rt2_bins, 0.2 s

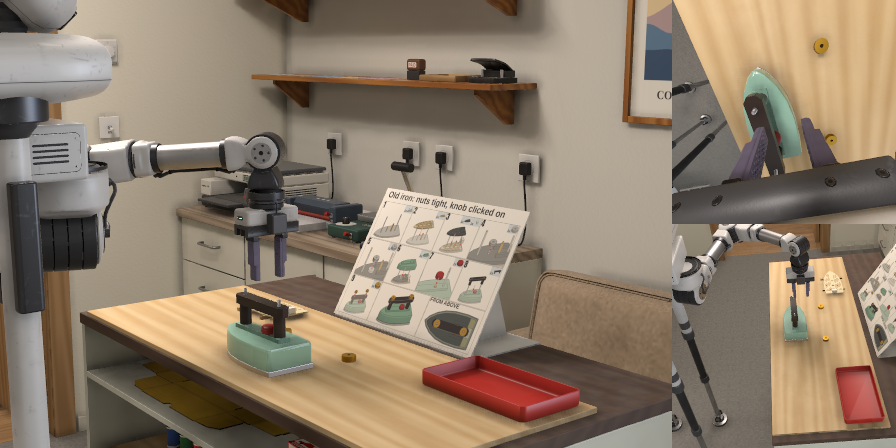R 662 95 165, 0 0 -100, 100 -1 0, 42. Base. Camera -355 -1483 580, 59 79 -17, 80 -60 0

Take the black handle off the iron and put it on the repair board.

0 112 113 125 128 128 128 157 128 128 128
